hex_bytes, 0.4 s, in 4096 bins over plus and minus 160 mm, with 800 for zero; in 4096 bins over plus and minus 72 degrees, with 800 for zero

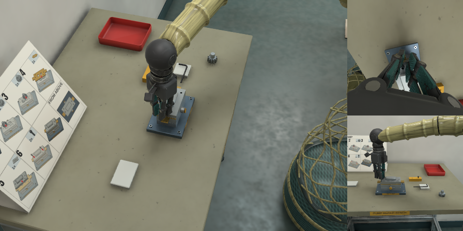R -34 1034 904, 0 100 0, -70 0 71, 14. Camera 1132, 0 76 65, 100 0 0

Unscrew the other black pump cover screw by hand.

7FF7C18027F57FF68FFFB
